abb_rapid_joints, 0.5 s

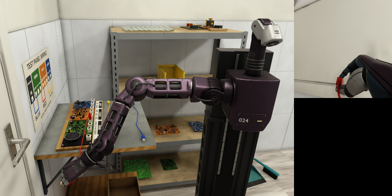R joints -18 96 -31 75 22 -31 71, 312 -713 806, -23 -55 -80, 88 -48 8, 6, tips 9 25 105, 13 51 105, 5 37 56, -8 35 50, -18 34 45. Torso joints 608. Base. Camera 964 -362 1434, -93 -7 -37, -8 100 2
MoveAbsJ [-18.0,95.6,-31.0,75.3,21.8,-30.8,70.6], vmax, fine, tool0;
g_MoveTo 6.2;
Set_thumb [9.1,24.8,104.7];
Set_index [13.2,50.7,104.9];
Set_middle [5.2,36.6,55.8];
Set_ring [-8.4,35.2,49.7];
Set_little [-17.8,33.7,45.3];
Set_torso [608.3];
Set_base [0.0,0.0,0.0];

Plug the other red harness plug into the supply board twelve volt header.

MoveAbsJ [-19.7,96.7,-30.1,75.7,22.2,-30.6,71.6], vmax, fine, tool0;
g_MoveTo 0.0;
Set_thumb [13.5,39.2,100.7];
Set_index [14.8,39.8,101.6];
Set_middle [5.2,37.4,52.9];
Set_ring [-8.4,36.2,47.6];
Set_little [-17.9,34.9,43.1];
Set_torso [570.7];
Set_base [-0.1,0.0,0.0];
